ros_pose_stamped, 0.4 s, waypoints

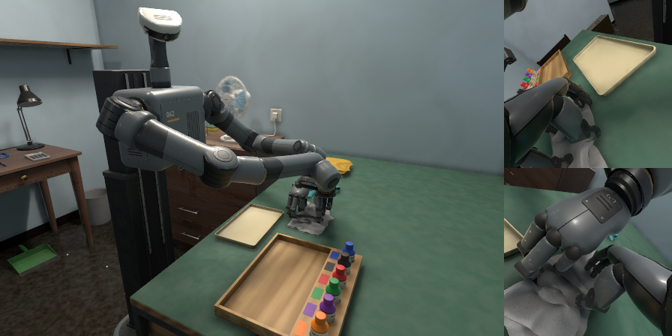R 560 193 18, 0 -1 -100, -12 99 -1, 48, tips 17 14 123, 27 82 123, 6 76 125, -13 40 67. L 473 190 18, 0 0 -100, 15 99 0, 48, tips 17 -14 123, 26 -77 124, 6 -82 123, -13 -40 66. Base. Camera 729 -790 536, -39 86 -33, 91 41 0
right_pose: {position: {x: 0.5600, y: 0.1928, z: 0.0180}, orientation: {x: -0.061, y: 0.998, z: -0.004, w: 0.002}}
right_gripper: {position: 0.0482}
right_thumb: {thumb_x: 0.0169, thumb_y: 0.0143, thumb_z: 0.1227}
right_index: {index_x: 0.0268, index_y: 0.0818, index_z: 0.1227}
right_middle: {middle_x: 0.0056, middle_y: 0.0762, middle_z: 0.1246}
right_ring: {ring_x: -0.0131, ring_y: 0.0401, ring_z: 0.0667}
left_pose: {position: {x: 0.4729, y: 0.1899, z: 0.0176}, orientation: {x: 0.076, y: 0.997, z: -0.001, w: 0.002}}
left_gripper: {position: 0.0484}
left_thumb: {thumb_x: 0.0168, thumb_y: -0.0143, thumb_z: 0.1235}
left_index: {index_x: 0.0263, index_y: -0.0768, index_z: 0.1244}
left_middle: {middle_x: 0.0056, middle_y: -0.0816, middle_z: 0.1229}
left_ring: {ring_x: -0.0131, ring_y: -0.0401, ring_z: 0.0665}
base: {forward: 0.0000, left: 0.0000, turn_left: 0.000}

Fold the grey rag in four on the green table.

right_pose: {position: {x: 0.5609, y: 0.1916, z: 0.0163}, orientation: {x: -0.061, y: 0.998, z: -0.004, w: 0.001}}
right_gripper: {position: 0.0381}
right_thumb: {thumb_x: 0.0174, thumb_y: 0.0243, thumb_z: 0.1223}
right_index: {index_x: 0.0264, index_y: 0.0759, index_z: 0.1242}
right_middle: {middle_x: 0.0056, middle_y: 0.0713, middle_z: 0.1236}
right_ring: {ring_x: -0.0131, ring_y: 0.0400, ring_z: 0.0648}
left_pose: {position: {x: 0.4729, y: 0.1892, z: 0.0162}, orientation: {x: 0.076, y: 0.997, z: 0.000, w: 0.000}}
left_gripper: {position: 0.0305}
left_thumb: {thumb_x: 0.0179, thumb_y: -0.0323, thumb_z: 0.1210}
left_index: {index_x: 0.0258, index_y: -0.0699, index_z: 0.1239}
left_middle: {middle_x: 0.0056, middle_y: -0.0773, middle_z: 0.1234}
left_ring: {ring_x: -0.0131, ring_y: -0.0401, ring_z: 0.0645}
base: {forward: 0.0001, left: 0.0000, turn_left: 0.000}
